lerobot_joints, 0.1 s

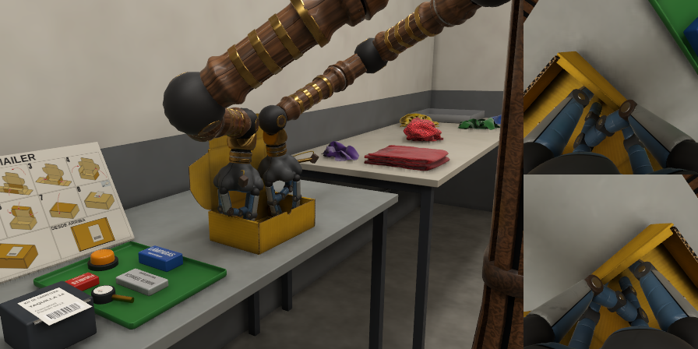R joints 30 71 -116 96 64 -79 -14, 597 -118 823, 0 -19 -98, 0 98 -19, 0, tips 0 35 123, 33 6 189, -1 38 190, -21 3 187. L joints 35 58 -104 96 52 -90 -22, 599 115 826, 0 17 -99, 0 99 17, 0, tips 0 -34 122, 32 -6 190, -1 -39 191, -31 -7 189. Torso joints 458. Base. Camera -181 1024 1255, 59 -78 -23, -80 -60 -2
{"right_j1.pos": 30.3, "right_j2.pos": 70.8, "right_j3.pos": -115.8, "right_j4.pos": 96.0, "right_j5.pos": 63.5, "right_j6.pos": -78.6, "right_j7.pos": -14.2, "right_grip.pos": 0, "right_thumb_x.pos": 0.0, "right_thumb_y.pos": 35.3, "right_thumb_z.pos": 122.6, "right_index_x.pos": 33.0, "right_index_y.pos": 5.7, "right_index_z.pos": 189.3, "right_middle_x.pos": -0.8, "right_middle_y.pos": 37.5, "right_middle_z.pos": 190.5, "right_ring_x.pos": -21.1, "right_ring_y.pos": 3.4, "right_ring_z.pos": 187.3, "left_j1.pos": 35.4, "left_j2.pos": 58.3, "left_j3.pos": -104.4, "left_j4.pos": 96.2, "left_j5.pos": 52.4, "left_j6.pos": -90.3, "left_j7.pos": -22.3, "left_grip.pos": 0, "left_thumb_x.pos": 0.0, "left_thumb_y.pos": -34.2, "left_thumb_z.pos": 122.5, "left_index_x.pos": 31.9, "left_index_y.pos": -6.3, "left_index_z.pos": 189.6, "left_middle_x.pos": -0.9, "left_middle_y.pos": -39.4, "left_middle_z.pos": 191.2, "left_ring_x.pos": -31.3, "left_ring_y.pos": -7.2, "left_ring_z.pos": 189.5, "t1.pos": 457.5, "forward.pos": 0.0, "left.pos": 0.0, "turn_left.pos": 0.0}

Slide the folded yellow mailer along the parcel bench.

{"right_j1.pos": 30.8, "right_j2.pos": 70.9, "right_j3.pos": -116.0, "right_j4.pos": 96.4, "right_j5.pos": 63.3, "right_j6.pos": -78.4, "right_j7.pos": -14.1, "right_grip.pos": 0, "right_thumb_x.pos": 0.0, "right_thumb_y.pos": 33.7, "right_thumb_z.pos": 124.5, "right_index_x.pos": 32.5, "right_index_y.pos": 5.0, "right_index_z.pos": 189.2, "right_middle_x.pos": -0.7, "right_middle_y.pos": 32.2, "right_middle_z.pos": 189.9, "right_ring_x.pos": -21.7, "right_ring_y.pos": 2.2, "right_ring_z.pos": 187.4, "left_j1.pos": 35.5, "left_j2.pos": 58.2, "left_j3.pos": -104.5, "left_j4.pos": 96.3, "left_j5.pos": 52.2, "left_j6.pos": -90.4, "left_j7.pos": -22.1, "left_grip.pos": 0, "left_thumb_x.pos": 0.0, "left_thumb_y.pos": -34.2, "left_thumb_z.pos": 120.9, "left_index_x.pos": 31.4, "left_index_y.pos": -5.0, "left_index_z.pos": 189.2, "left_middle_x.pos": -0.9, "left_middle_y.pos": -31.8, "left_middle_z.pos": 189.2, "left_ring_x.pos": -33.1, "left_ring_y.pos": -3.3, "left_ring_z.pos": 190.1, "t1.pos": 457.1, "forward.pos": 12.6, "left.pos": 16.1, "turn_left.pos": 0.1}
